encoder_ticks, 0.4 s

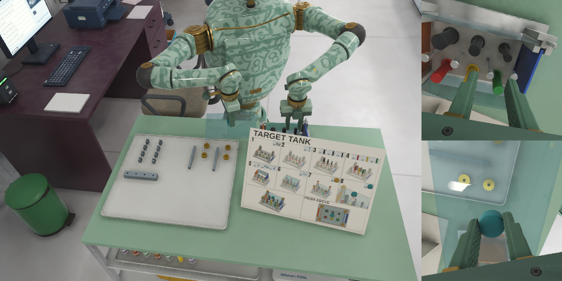R joints 105 52 -92 122 131 -111 18, 413 -209 162, 1 0 -100, -100 4 -1, 29. L joints 110 12 -107 88 129 -92 82, 492 23 122, 0 1 -100, 31 95 1, 34. Torso joints 307. Base. Camera 1312 -477 1056, -67 13 -73, 28 96 -8
3247,2639,1006,3438,3544,785,2256,29,3302,2188,833,3048,3520,1002,2980,34,307,0,0,2048

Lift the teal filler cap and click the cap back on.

3249,2638,1006,3438,3545,784,2257,0,3271,2178,830,3035,3493,1022,2967,34,307,0,0,2048
